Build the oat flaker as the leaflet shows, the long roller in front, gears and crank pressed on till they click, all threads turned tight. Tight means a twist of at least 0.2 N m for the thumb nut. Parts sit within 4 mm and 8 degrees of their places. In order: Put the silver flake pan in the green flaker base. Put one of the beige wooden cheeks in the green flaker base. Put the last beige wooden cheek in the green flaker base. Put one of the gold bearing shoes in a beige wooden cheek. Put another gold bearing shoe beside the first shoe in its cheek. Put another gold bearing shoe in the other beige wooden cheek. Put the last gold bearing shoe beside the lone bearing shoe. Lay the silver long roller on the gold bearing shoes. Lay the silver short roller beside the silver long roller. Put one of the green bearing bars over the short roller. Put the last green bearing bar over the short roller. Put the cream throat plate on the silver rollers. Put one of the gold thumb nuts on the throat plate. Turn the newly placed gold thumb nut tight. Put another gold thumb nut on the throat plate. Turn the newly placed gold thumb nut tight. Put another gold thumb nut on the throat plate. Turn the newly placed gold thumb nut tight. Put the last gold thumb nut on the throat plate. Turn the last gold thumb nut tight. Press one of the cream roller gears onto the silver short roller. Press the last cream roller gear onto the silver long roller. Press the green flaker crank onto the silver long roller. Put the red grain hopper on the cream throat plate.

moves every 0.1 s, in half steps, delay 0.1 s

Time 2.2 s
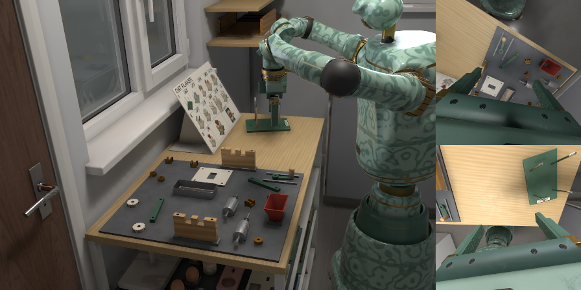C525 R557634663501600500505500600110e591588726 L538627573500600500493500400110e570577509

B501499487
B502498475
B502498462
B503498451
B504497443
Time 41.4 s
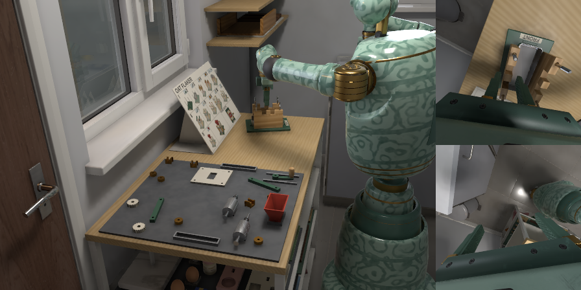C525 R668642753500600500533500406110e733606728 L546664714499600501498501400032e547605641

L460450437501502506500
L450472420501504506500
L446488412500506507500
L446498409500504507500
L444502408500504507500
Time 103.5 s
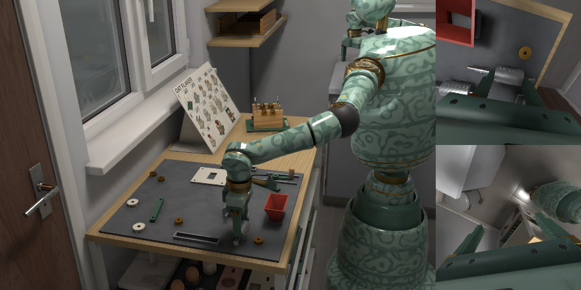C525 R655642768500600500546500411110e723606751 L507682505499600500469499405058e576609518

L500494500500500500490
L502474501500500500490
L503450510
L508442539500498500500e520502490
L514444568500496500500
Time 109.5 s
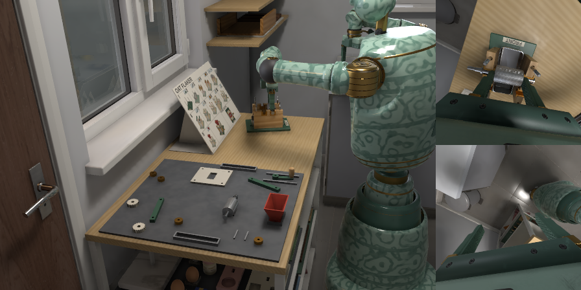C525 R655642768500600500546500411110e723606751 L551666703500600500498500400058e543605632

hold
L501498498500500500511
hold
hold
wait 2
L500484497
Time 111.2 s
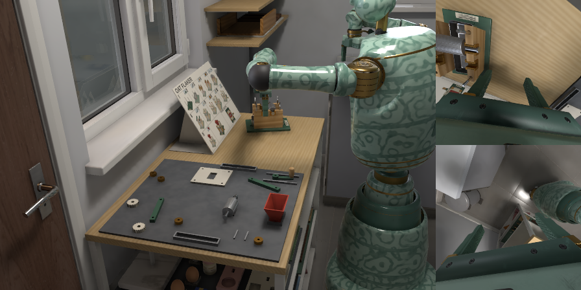C525 R655642768500600500546500411110e723606751 L540660668500600501492501400069e531601596

L470506397497506500500
L469504394498506499500
L469506394498506499500
L469506394
L468506393498504499500
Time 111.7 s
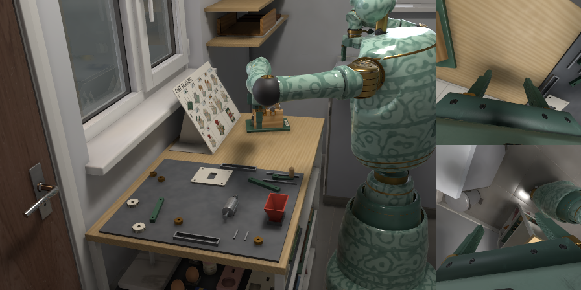C525 R655642768500600500546500411110e723606751 L532662640500600501487501401069e534604567

L469506394498506499500
L469506394497506500500
L468506396497506500500
L470504397
L469504394500504500500
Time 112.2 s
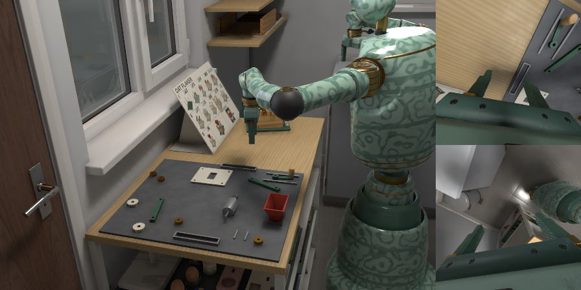C525 R655642768500600500546500411110e723606751 L522663608500600500482500402069e549606538

L468506396500506500500
L468506396
L470506397497504500500
L470504397497506500500
L470504397500506500500
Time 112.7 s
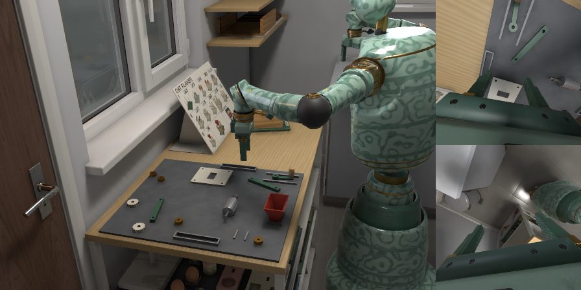C525 R655642768500600500546500411110e723606751 L514665582500600501478501403069e561605527

L470504397500504500500
L470504397499504502500
L470506400499504502500
L469506399497506500500
L471512403
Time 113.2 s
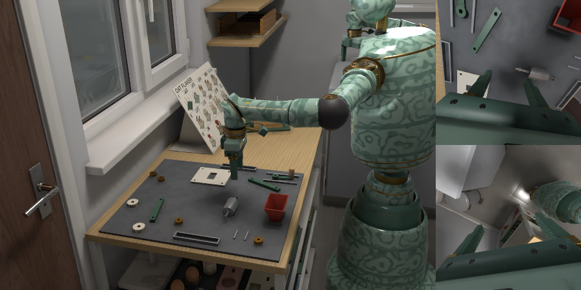C525 R655642768500600500546500411110e723606751 L506666554500600501473501404069e570604521

L473520412499504502500e501508498
L483532440
L492538477
L498528496
hold
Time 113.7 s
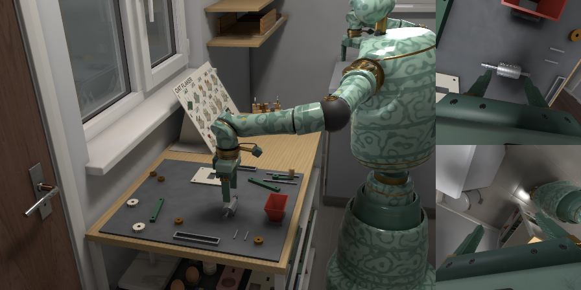C525 R655642768500600500546500411110e723607751 L500674535500600500470500405069e570605521

hold
hold
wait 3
L502500501
hold
L502500501
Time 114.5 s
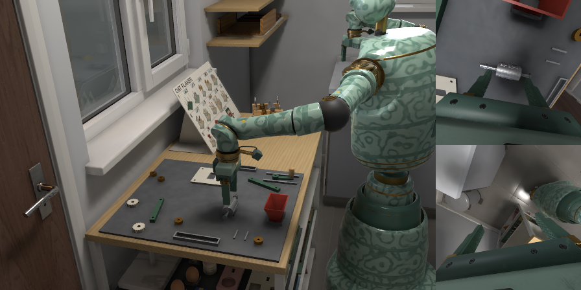C525 R655642768500600500546500411110e723607752 L500675535500600500470500405069e570605521

hold
hold
L498516499500502500500
L497530498500504500500
L497530498
L500522500
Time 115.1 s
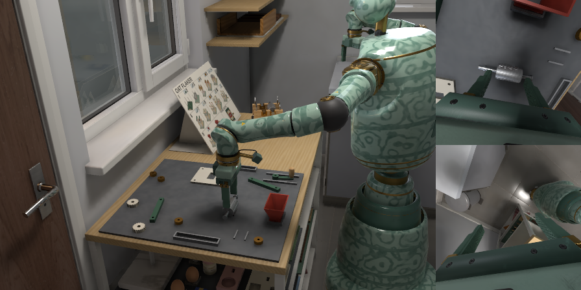C525 R655642768500600500546500411110e723607751 L500678535500600500469500405069e569606521

L502512501
hold
L500500500
L501500498500500500460
L501500498500500500460
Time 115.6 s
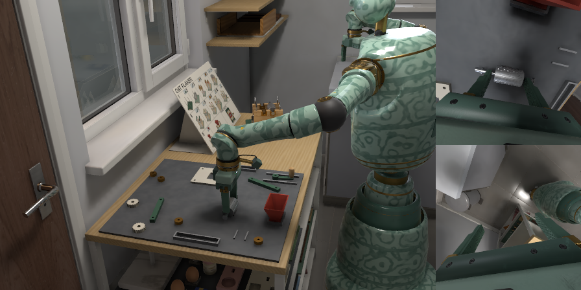C525 R655642768500600500546500411110e723607752 L500682535500600500468500405069e568606522

L500498500500500500460
L500498500500500500490
L500494500500500500490
L500472503500500500490
L503448510
L516440535500498500500
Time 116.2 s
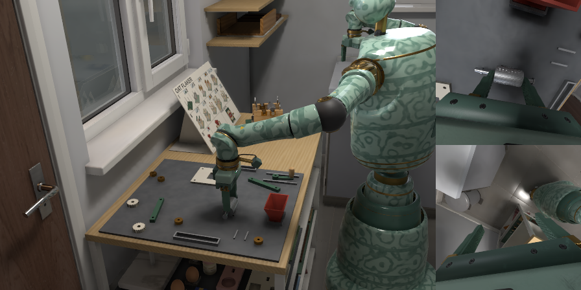C525 R655642768500600500546500411110e723607752 L500680535500600500468500405058e568606521

L531442561500496500500
L540456583500494500500
Re502500501 L546472595501494498500e505502496
L548482599501496498500
L549482602503496500500
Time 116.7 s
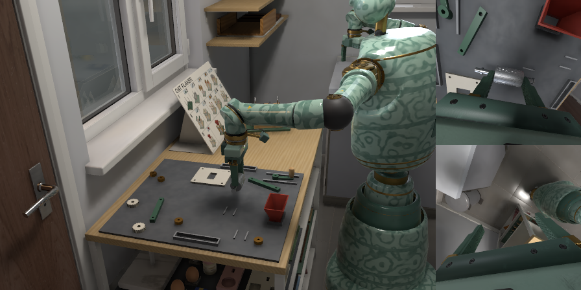C525 R655642768500600500546500411110e723607752 L510667555500600499473499404058e572604520

L550484603503494500500
L550484603500494500500
L550486600500496500500
L548486599501496498500
L550484600501494498500
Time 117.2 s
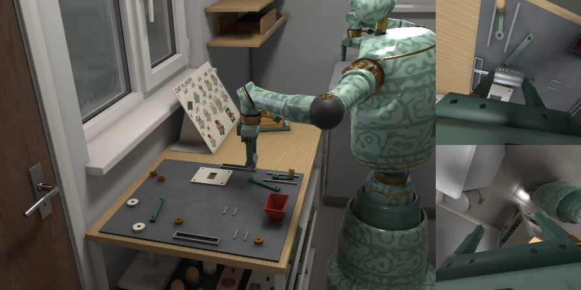C525 R655642768500600500546500411110e723607752 L521664580499600499477499403058e566605523

L549484602e442504544
L549484602503496500500e439498557
L549484602503494500500e437496567
L547486601500494500500e435498576
L543484600500496500500e437496587
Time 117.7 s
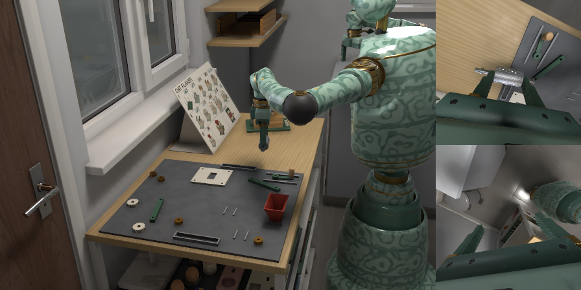C525 R655642768500600500546500411110e723606751 L534661608500600500482500402058e550606537

L540484603501496498500e441492595
L537484603502494501500
L535484606502494501500
L531484606
L524484608503496500500
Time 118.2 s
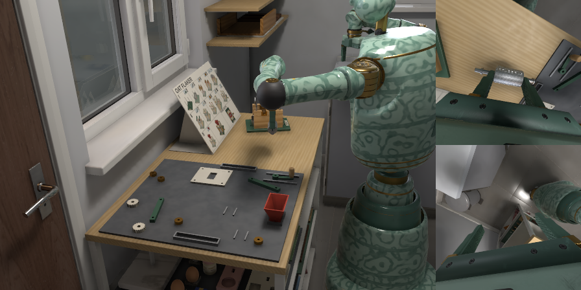C525 R655642768500600500546500411110e723606751 L545658636500600499487499401058e534603565

L517484608502494501500
L510484610502494501500
L504484611
L494484611503496500500
L485484609502494501500
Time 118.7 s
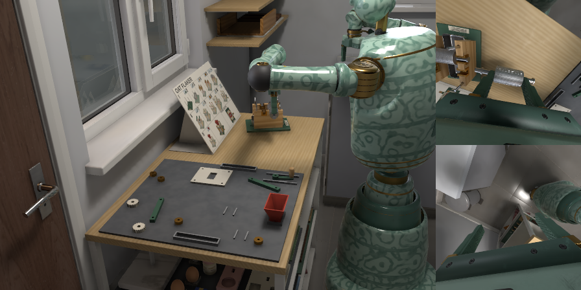C525 R655642768500600500546500411110e723606751 L549655666500600499491499400058e531599596

L479484607502494501500e525504596
L479486607502494501500
L479494602
L480502593503496502500
L487518560
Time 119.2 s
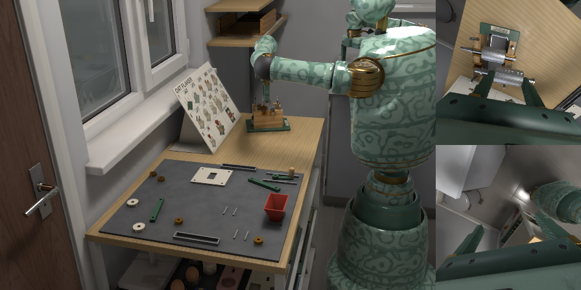C525 R655642768500600500546500411110e723606751 L544652695500600499496499400058e539600624

L494528525
L495520506
hold
hold
hold
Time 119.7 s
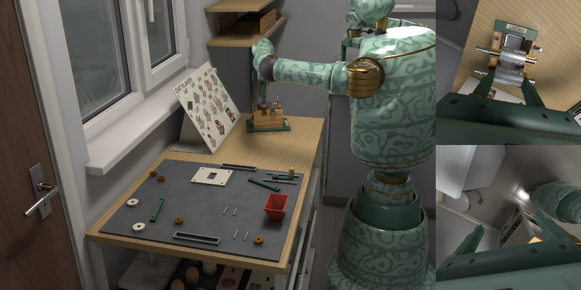C525 R655642768500600500546500411110e723606751 L542658704500600500498500400058e543604632

hold
hold
L500494497
hold
L500496497
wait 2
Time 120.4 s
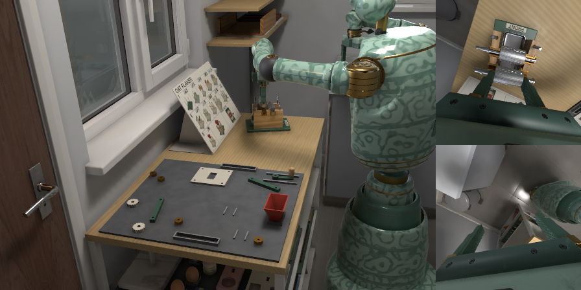C525 R655642768500600500546500411110e723606751 L541658704500600500498500400058e543603631

hold
L501498498500498500500
L503502500
L503506500500498500500
L503506500
L501506498
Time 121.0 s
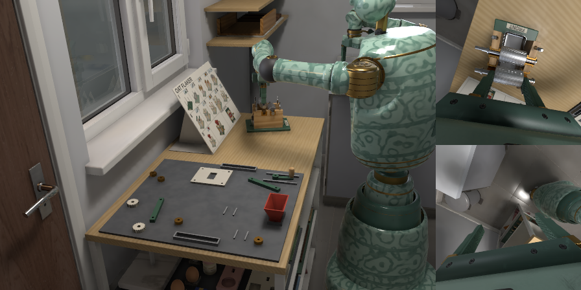C525 R655642768500600500546500411110e723606751 L542659704500600500499500400058e543604631

L501506498
L501506498
L501506498
L501506498
L501508498
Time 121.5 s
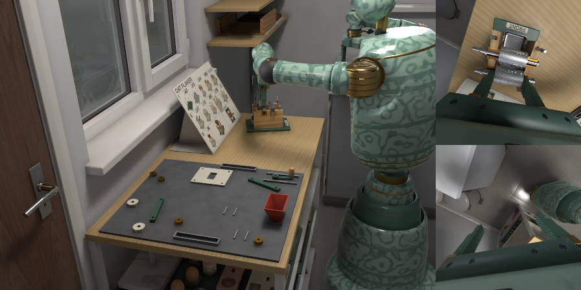C525 R655642768500600500546500411110e723606751 L542662704500600500499500400058e543606631

L501508498
L501506498
L501506498
L501506498
L501504498
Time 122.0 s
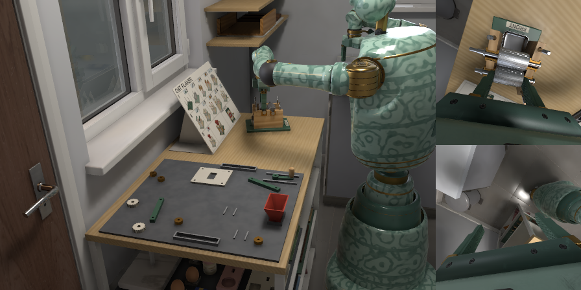C525 R655642768500600500546500411110e723606751 L542665704500600500499500400058e543608631

hold
hold
L500498500501500498511
hold
hold
hold
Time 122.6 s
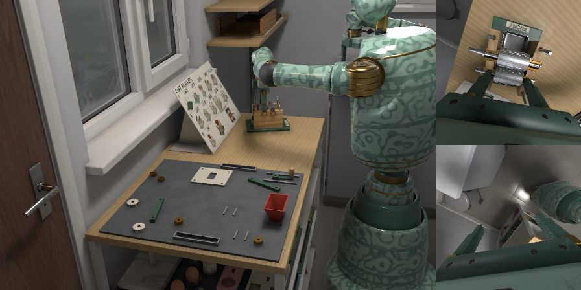C525 R655642768500600500546500411110e723606751 L542666704500600501499501400069e543609631

L501494498
L502478497
L502464487500502500500
L504468455500508500500
L507484425500512500460
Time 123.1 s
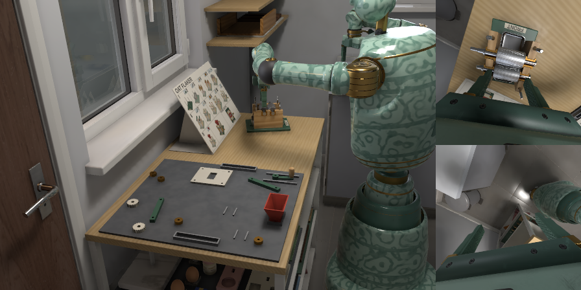C525 R655642768500600500546500411110e723606751 L542661701500600501498501400069e542606630

L507496408500514500460
L507506398498514499469
L508510396498516499500
L509512394498516499500
L506512392497516498500e485514401
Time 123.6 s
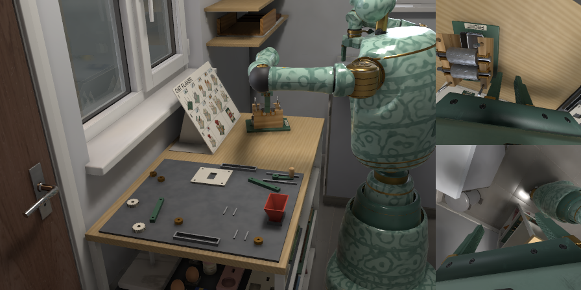C525 R655642768500600500546500411110e723606751 L544661675499600502484502401026e533605606

L505512394497516498500e493516402
L503512397498516499500
L501512396498516499500
L498514393497516500500
L494512395497516500500
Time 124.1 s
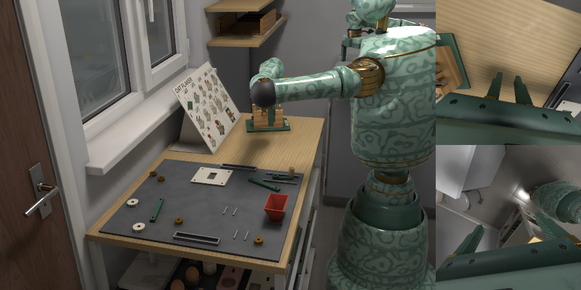C525 R655642768500600500546500411110e723606751 L545665644500600501468501405026e532609572

L492512394498516499500
L491512393498516499500
L485512396498516499500
L481514396498516499500
L480512397497516500500
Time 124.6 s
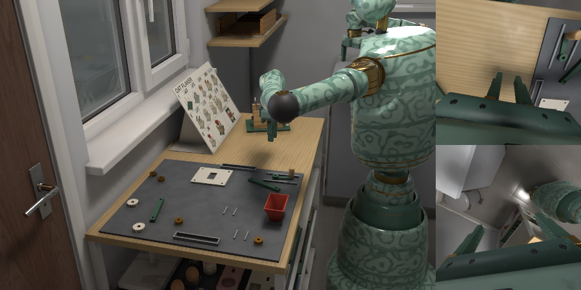C525 R655642768500600500546500411110e723606751 L542668618500600501455501411026e542609548

L475512396497514500500
L474512398498516499500
L473512400498516499500
L471512398499516502500
L472514401499516502500
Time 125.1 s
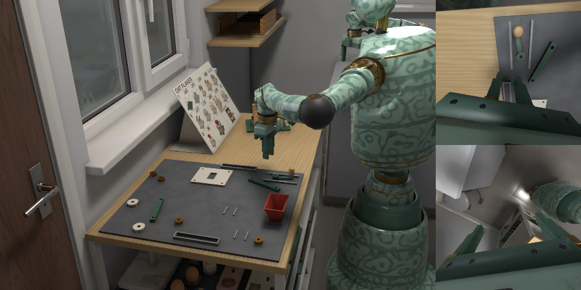C525 R655642768500600500546500411110e723606751 L534672588500600501441501420026e565604523

L474520408500514500500
L478528423500512500500e537496480
L488536456499508502500e515504494
L495538484499504502500e500506500
L500522497
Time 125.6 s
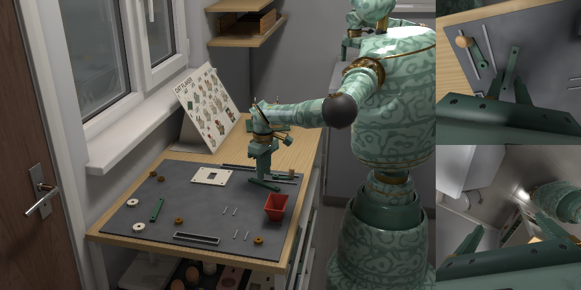C525 R655642768500600500546500411110e723606751 L530679571500600501433501425026e574602518

hold
hold
L501500498
L500504500
L499514502
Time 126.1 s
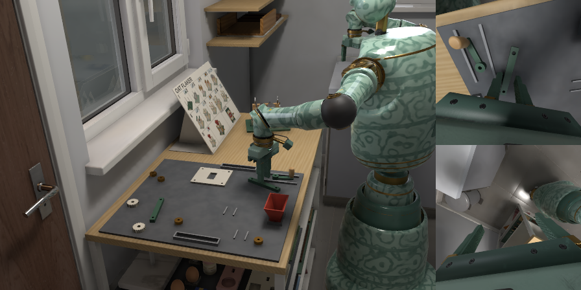C525 R655642768500600500546500411110e723607751 L529681571500600500433500426026e573603519

L499524502
L500524500
L500518500
L501510498
hold
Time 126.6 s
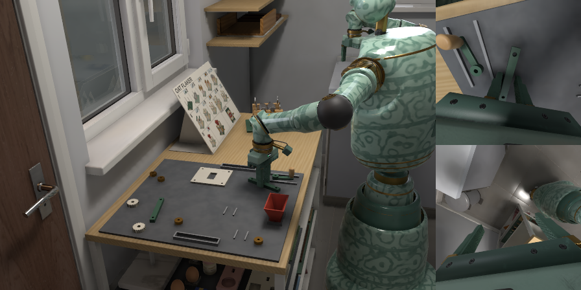C525 R655642768500600500546500411110e723607751 L529687571500600500433500425026e571604520

L500498500
L500498500500500500474
hold
hold
hold
L500494500
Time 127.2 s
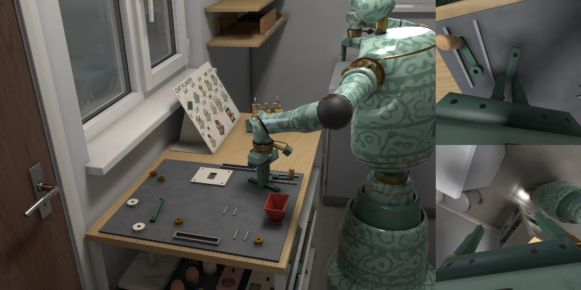C525 R655642768500600500546500411110e723607751 L529687571500600500433500425015e571604520

L499476502
L502456511500498500500
L507452540500494500500
L509458572498490499500
L510464590498486499500
